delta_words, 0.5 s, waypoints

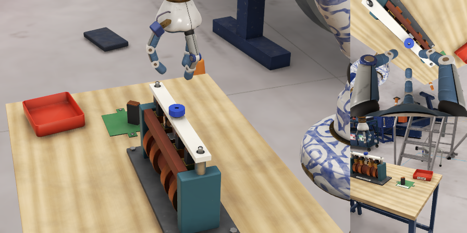R 1 513 1107, -1 100 0, -54 -1 84, 52, tips 0 -35 147, 29 17 146, -29 17 146. Camera 832, -1 50 87, 100 1 0

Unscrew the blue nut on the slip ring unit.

R left 1 down 32 near 1 tipaway 0 open 1t500501501i501500501m499500501
